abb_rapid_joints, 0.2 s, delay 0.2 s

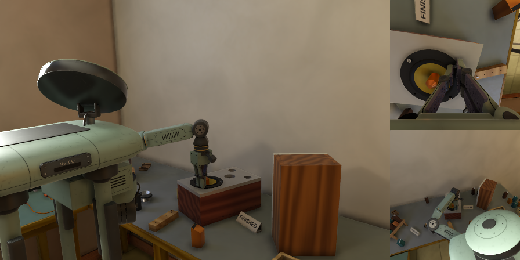R joints -60 106 72 107 69 102 45, 669 22 171, 0 0 -100, -99 13 0, 6. Torso joints 604. Base. Camera -332 -899 701, 71 67 -21, 69 -73 -3
MoveAbsJ [-59.6,106.2,72.1,107.1,68.9,101.5,45.2], vmax, fine, tool0;
g_MoveTo 6.1;
Set_torso [603.7];
Set_base [0.0,0.0,0.0];

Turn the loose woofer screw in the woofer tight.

MoveAbsJ [-58.6,106.1,72.3,106.2,69.4,101.8,98.0], vmax, fine, tool0;
g_MoveTo 0.0;
Set_base [-0.1,0.0,0.0];
